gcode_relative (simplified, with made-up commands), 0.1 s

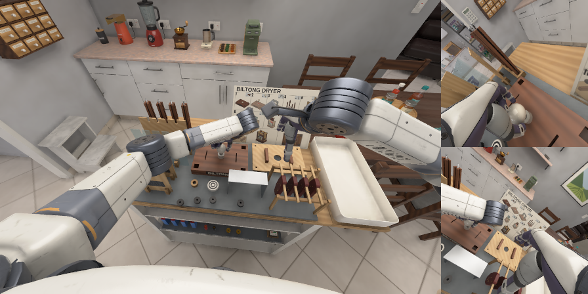R 467 -141 337, 0 0 -100, 100 0 0, 96, tips 15 -12 123, 21 106 124, 4 106 125, -13 107 122, -28 104 102. L 610 58 119, 1 -1 -100, -30 -95 1, 31, tips 15 -15 125, 15 -79 126, 6 -44 74, -10 -40 66, -22 -39 59. Base. Head 6 50. Camera 127 8 692, 64 7 -76, 11 -99 0

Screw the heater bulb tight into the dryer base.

T2 G91 G1 X0.6 Y-0.3 Z-0.2 A-0.4 B0.1 C9.4 S31.5
